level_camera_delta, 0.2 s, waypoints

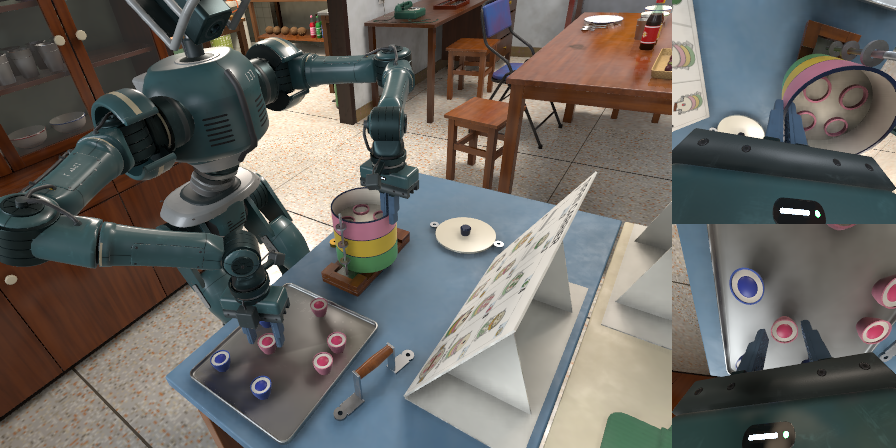R -204 628 541, 0 100 0, 98 0 -22, 47. L 60 516 747, -1 100 0, -79 -1 61, 4. Base. Camera 667, -6 57 82, 99 11 0

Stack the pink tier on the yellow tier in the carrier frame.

R500506500500500500484 L500500500500500500518
